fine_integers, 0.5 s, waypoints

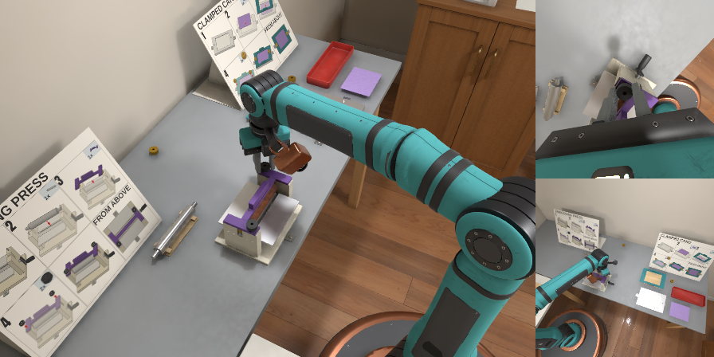R 559 -200 929, 1 0 -100, -71 -70 0, 26. Camera 176 519 1795, 31 -59 -75, -89 -46 -1
55949,-19955,92945,-28968,12097,-74,2572

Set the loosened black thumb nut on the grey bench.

55901,-19877,92926,-29947,9394,-55,4072
